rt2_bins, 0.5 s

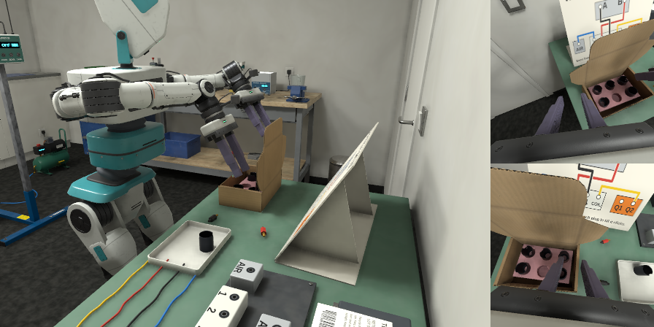R 548 -105 120, 49 -2 -87, -4 -100 0, 43. L 542 155 179, 59 -16 -79, -25 -97 0, 43. Base. Camera 913 -985 479, -35 87 -33, 93 37 0

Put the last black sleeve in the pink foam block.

0 136 40 122 128 135 135 169 128 128 128 128 128 128 169 128 128 128
